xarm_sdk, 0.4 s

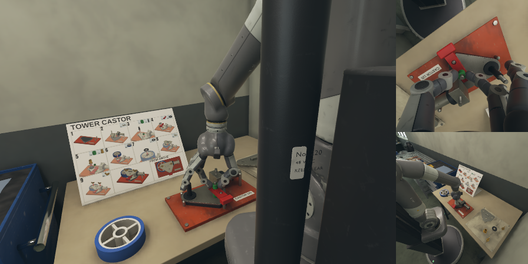R 327 171 77, -1 6 -100, 20 98 6, 13, tips 0 -20 176, 30 97 175, 0 17 178, -30 97 175. Base. Camera -244 256 435, 95 -7 -31, -9 -99 -6
arm.set_servo_cartesian([326.9, 170.9, 76.6, 176.8, -1.2, 168.5])
arm.set_gripper_position(73)
arm.move_thumb(0.0, -19.8, 175.5)
arm.move_index(30.3, 97.1, 175.0)
arm.move_middle(0.0, 16.5, 178.0)
arm.move_ring(-30.3, 96.8, 175.1)
base.move(0.0, 0.0, 0.0)

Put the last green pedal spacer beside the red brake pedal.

arm.set_servo_cartesian([326.9, 171.0, 77.4, 176.7, -1.2, 168.6])
arm.set_gripper_position(96)
arm.move_thumb(0.0, -23.0, 175.4)
arm.move_index(30.3, 96.4, 174.7)
arm.move_middle(0.0, 19.3, 177.9)
arm.move_ring(-30.3, 96.2, 174.9)
base.move(0.1, 0.0, 0.0)
